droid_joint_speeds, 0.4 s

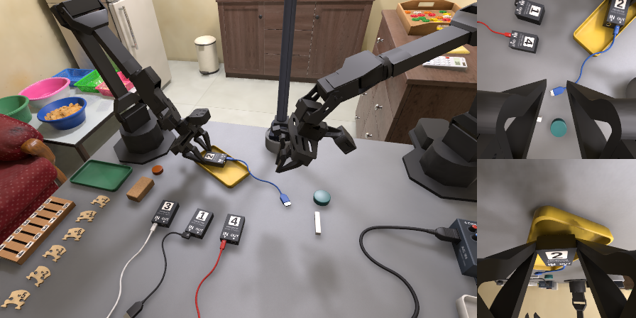R joints 73 -18 162 70 5 -79, 117 -219 23, 8 57 -82, -99 11 -2, 44. L joints 67 11 96 4 49 161, 235 19 133, 10 -39 -92, -99 -12 -6, 26. Camera 673 42 563, -71 -20 -68, -21 97 -7

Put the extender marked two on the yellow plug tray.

[0.00, 0.01, 0.01, 0.30, 0.00, -0.27, 0.10, 0.00, 0.00, 0.00, 0.00, 0.00, 0.00, 0.61]
